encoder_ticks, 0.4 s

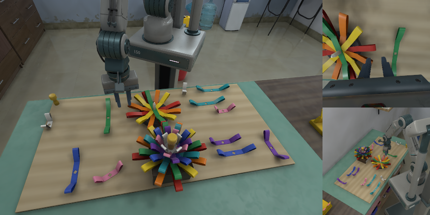R joints -1 33 6 117 -7 30 -26, 505 49 94, 0 0 -100, 62 -78 0, 26. Torso joints 593. Base. Camera 865 318 545, -64 -22 -74, -36 93 4
2037,2427,2121,3375,1971,2395,1749,26,593,0,0,2048

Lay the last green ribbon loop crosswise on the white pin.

2107,2491,2105,3313,1978,2393,1715,26,593,0,0,2048
